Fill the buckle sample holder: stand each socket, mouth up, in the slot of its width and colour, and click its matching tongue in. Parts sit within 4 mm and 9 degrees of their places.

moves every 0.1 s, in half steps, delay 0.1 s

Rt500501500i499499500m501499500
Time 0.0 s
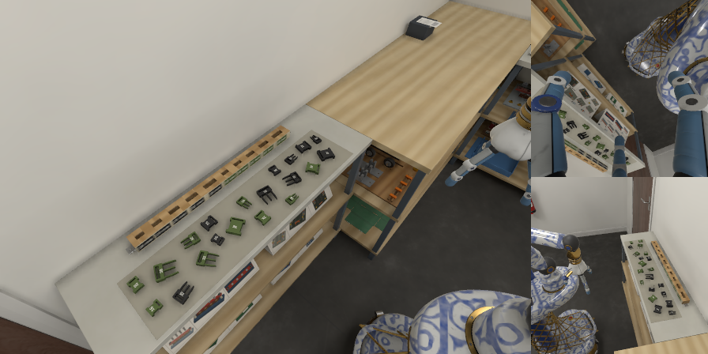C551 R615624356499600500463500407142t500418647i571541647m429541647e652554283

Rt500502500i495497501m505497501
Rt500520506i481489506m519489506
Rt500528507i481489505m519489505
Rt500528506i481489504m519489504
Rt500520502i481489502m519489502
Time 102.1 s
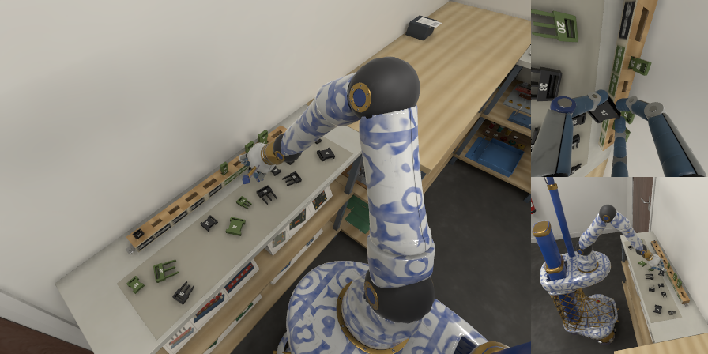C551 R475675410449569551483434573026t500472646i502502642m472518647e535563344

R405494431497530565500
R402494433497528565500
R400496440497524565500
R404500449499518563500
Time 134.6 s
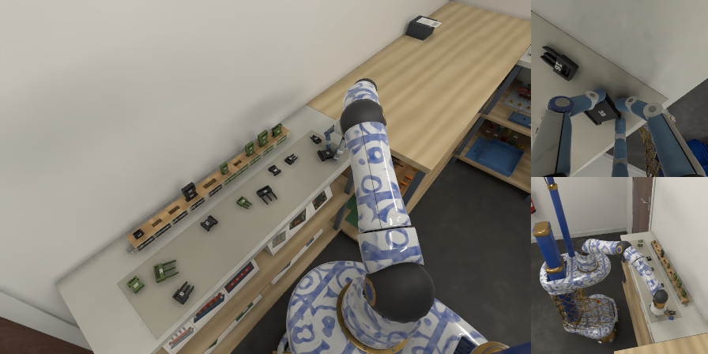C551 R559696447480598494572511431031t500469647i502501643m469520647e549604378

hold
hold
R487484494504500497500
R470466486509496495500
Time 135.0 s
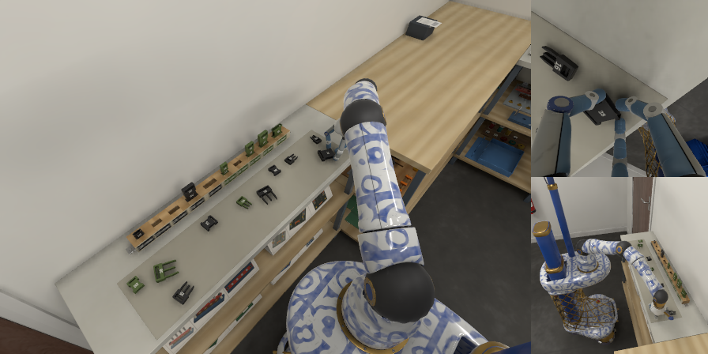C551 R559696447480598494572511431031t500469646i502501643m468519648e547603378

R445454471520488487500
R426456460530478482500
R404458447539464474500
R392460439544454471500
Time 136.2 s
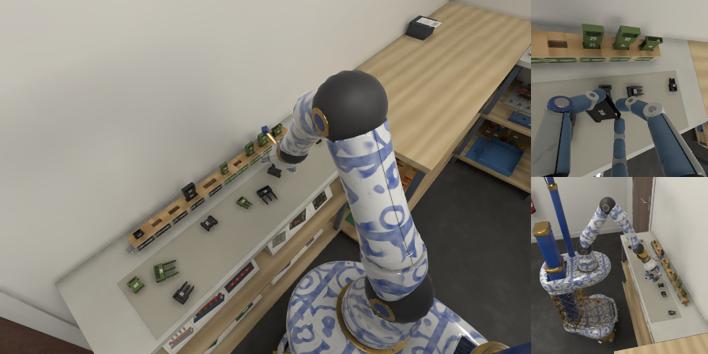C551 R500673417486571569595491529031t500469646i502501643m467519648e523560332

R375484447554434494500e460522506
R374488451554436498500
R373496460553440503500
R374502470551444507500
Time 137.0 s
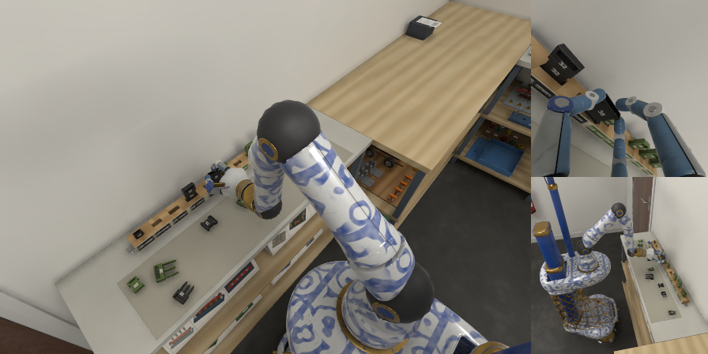C551 R451671403432523570556455569031t500469646i502501643m467519648e502579340

R486512512502498502500
R497506507
hold
hold
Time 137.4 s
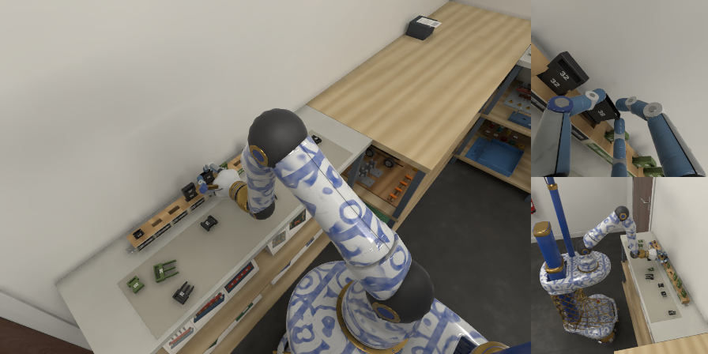C551 R448673405431521569556455569031t500469646i502501643m467519648e501581341

hold
hold
R500500500502500498500
R500502498504502497500
R502504498504502497500
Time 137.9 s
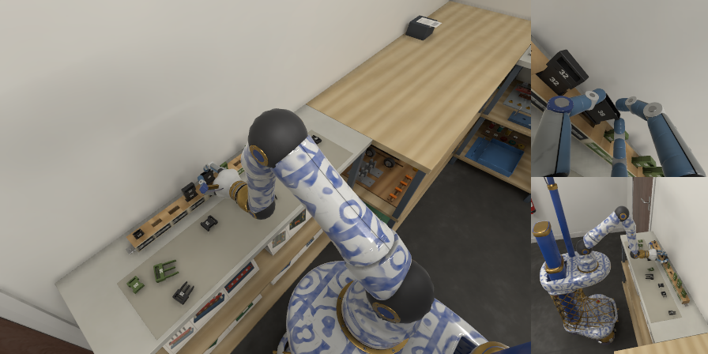C551 R448673405431521570556453569031t500469646i502501643m467519648e501581341

R502506498502502498500
R502506500
R502506502
R503504504
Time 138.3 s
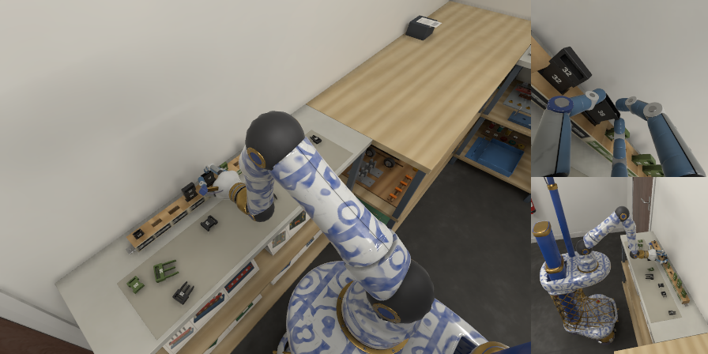C551 R448674405432521570556452568031t500469646i502501643m467519648e500582341

R503504504
R500506500502500500500
R497508496503500495500
R495510497505500493500
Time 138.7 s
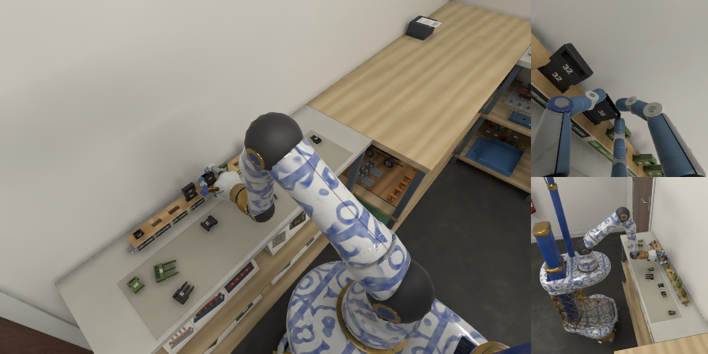C551 R448676405432521571555450567031t500469646i502501643m468519648e499584341

R495510497505500495500
R497512496505500495500
R497510496
R500506498
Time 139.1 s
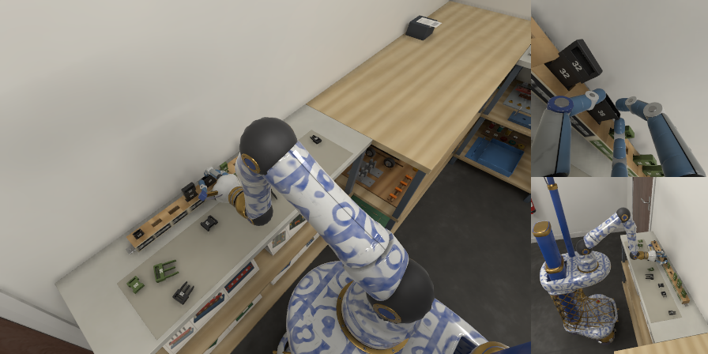C551 R448678404433521571553446566031t500469646i502501643m468519648e497586341

R500504500
hold
hold
Rt500494500m497501499
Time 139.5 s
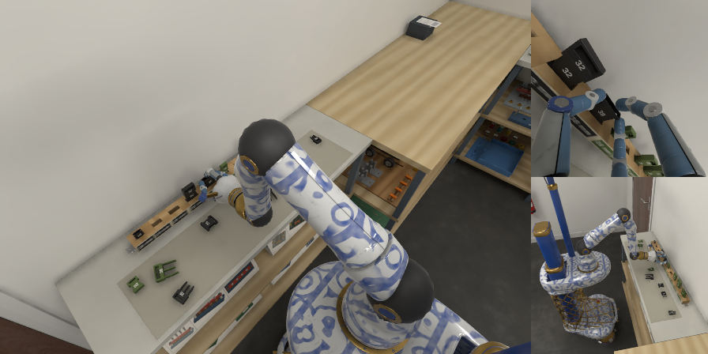C551 R448679404433521571553446565031t500469646i502501643m468519648e497586341

hold
Rt500493500m497501499
Rt500495500m498501499
R500500500t500498500m500500499
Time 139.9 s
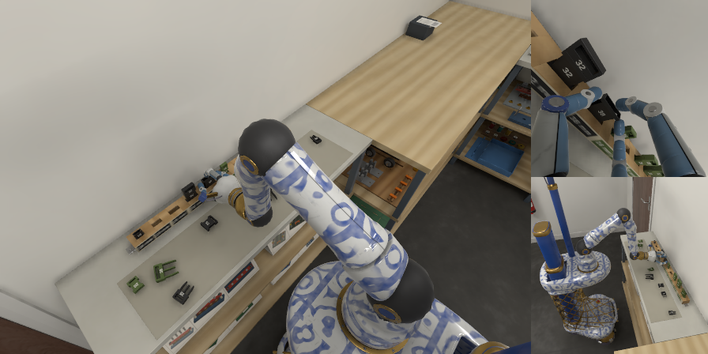C551 R448679404433521571553446566038t500461646i502501643m465520647e497586341

Rm501500500
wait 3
R519492489495502495500e506480485
R538484480488504490500
R548484481477508483500
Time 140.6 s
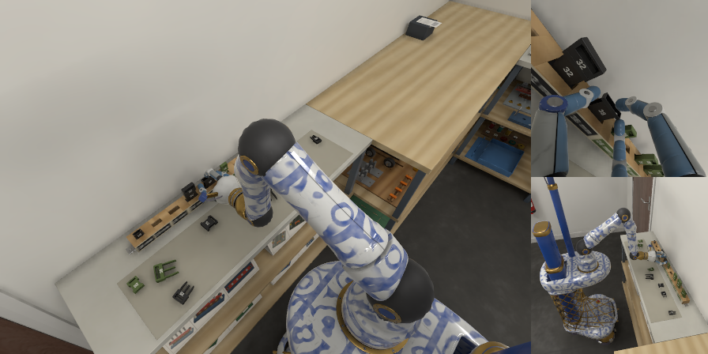C551 R450678403434524571553447566038t500461646i502501643m466520647e498582339

R551492491466510475500
R552498497461510469500
R551500501459510469500
R547504505459510469500
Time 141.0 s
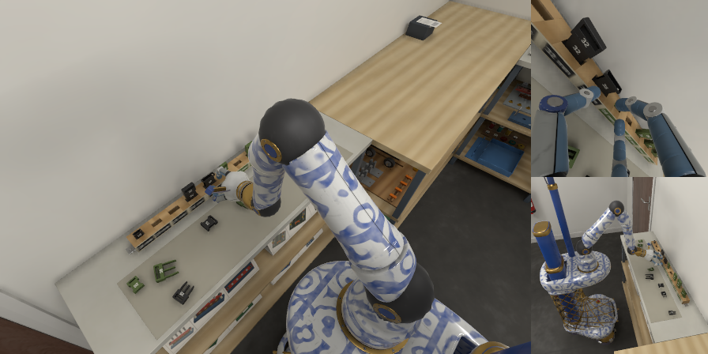C551 R459677401443547568549453573038t500461646i502501643m466520647e507571334

R546506510459510468500
R546506512459510468500
R542508512459508468500
R542510514457508466500
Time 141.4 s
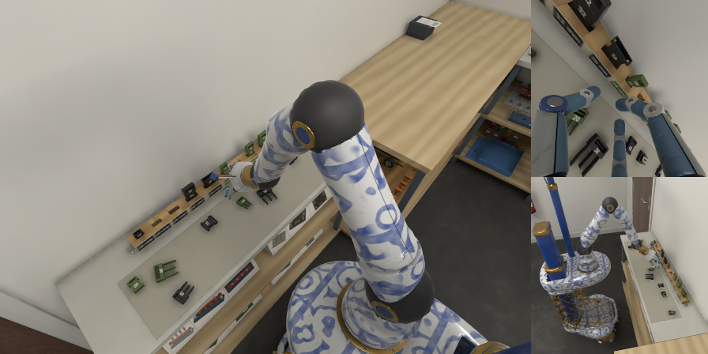C551 R471680402463578551546467583038t500461646i502501643m466520647e520563333

R541512516457508466500
R539514517457506468500
R537516517455506468500
R535518515453506468500
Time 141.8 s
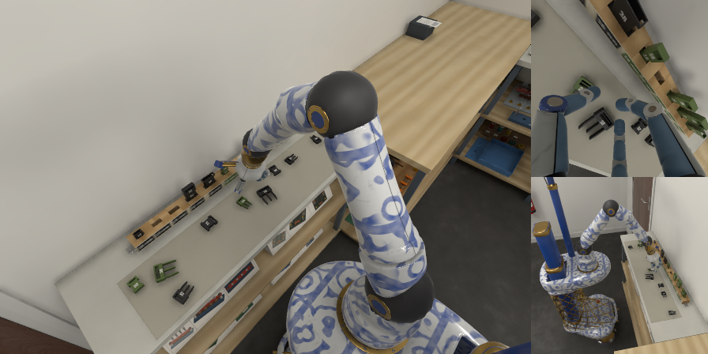C551 R480683404485596525544484588038t500461646i502501643m466520647e523567343

R532520514453506470500
R528522512458504474500
R524524511463504479500
R517526508473502484500
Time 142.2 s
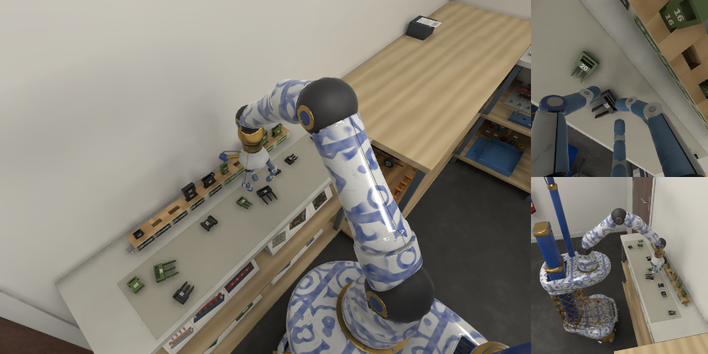C551 R486687406503600497545501589038t500461646i502501643m466520647e521576353

R510524503482502490500
R504516499
R502506500498500498500
hold
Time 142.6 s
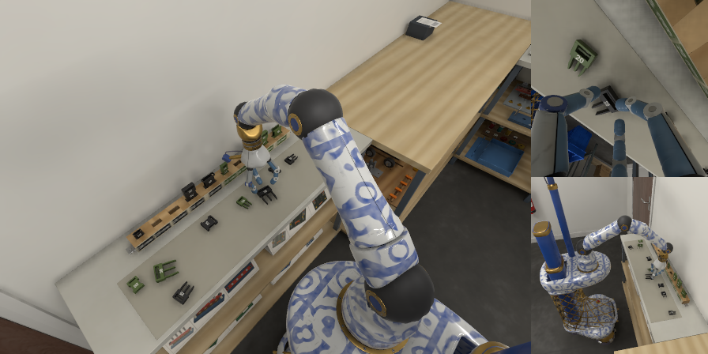C551 R489691406511598482547511588038t500461646i502501643m466520647e518585359

hold
R500500500
R500504500
R500508498
R500510498
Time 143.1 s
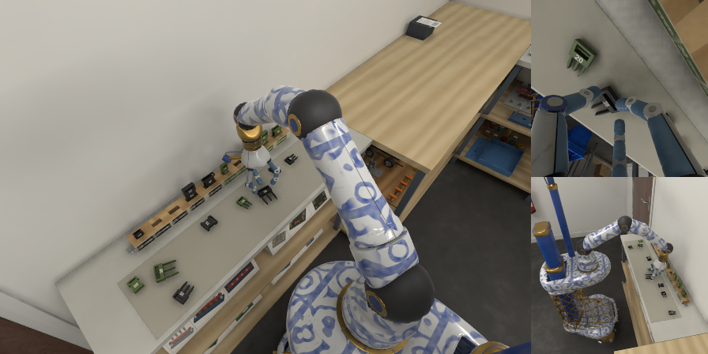C551 R489692406511598482547510588038t500461646i502501643m466520647e518585360

R500512498
R500512500
R500512500
R500510500
